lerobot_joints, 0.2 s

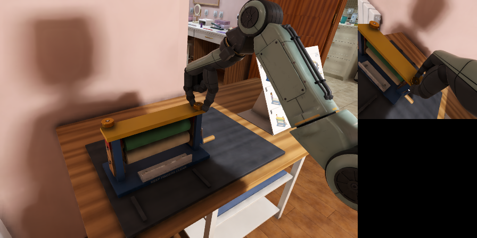R joints 3 19 113 11 -95 -13, 657 25 194, 0 0 -100, 97 25 0, 13, tips 20 33 149, 21 77 150, 8 54 83, -13 51 75. Torso joints 688. Base. Camera 219 388 474, 71 -48 -51, -55 -84 2
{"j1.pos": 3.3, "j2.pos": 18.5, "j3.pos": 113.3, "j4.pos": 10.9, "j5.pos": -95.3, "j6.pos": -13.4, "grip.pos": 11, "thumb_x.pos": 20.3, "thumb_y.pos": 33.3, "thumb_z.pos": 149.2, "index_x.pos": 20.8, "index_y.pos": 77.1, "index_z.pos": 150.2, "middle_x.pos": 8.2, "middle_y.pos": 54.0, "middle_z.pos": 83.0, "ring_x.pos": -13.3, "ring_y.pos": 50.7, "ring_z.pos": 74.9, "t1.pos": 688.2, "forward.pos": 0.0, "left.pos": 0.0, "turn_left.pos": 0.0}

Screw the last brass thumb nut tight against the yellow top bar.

{"j1.pos": 3.2, "j2.pos": 18.6, "j3.pos": 113.4, "j4.pos": 10.8, "j5.pos": -95.4, "j6.pos": -13.3, "grip.pos": 16, "thumb_x.pos": 21.4, "thumb_y.pos": 29.3, "thumb_z.pos": 149.2, "index_x.pos": 20.2, "index_y.pos": 81.6, "index_z.pos": 150.1, "middle_x.pos": 8.1, "middle_y.pos": 53.9, "middle_z.pos": 83.1, "ring_x.pos": -13.3, "ring_y.pos": 50.7, "ring_z.pos": 75.0, "t1.pos": 688.2, "forward.pos": 0.0, "left.pos": 0.0, "turn_left.pos": 0.0}
